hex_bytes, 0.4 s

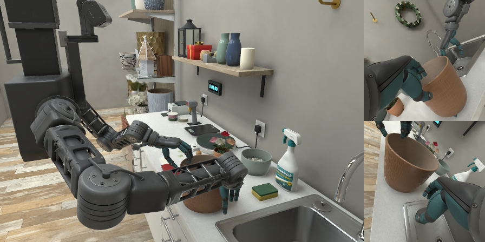R 154 550 720, 0 100 -1, 31 0 95, 56, tips 15 11 125, 21 82 125, 4 82 125, -12 83 121. L 0 492 905, 49 87 -7, -86 49 13, 48, tips 15 -15 124, 21 -78 125, 4 -77 125, -12 -80 121. Base. Camera 1571, 0 33 94, 100 0 0

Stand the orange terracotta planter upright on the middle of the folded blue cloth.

8008008008008008006A18008008008008008008008008008008008008047E954C6078057FD81D800800800800800800800800800800800800800800800
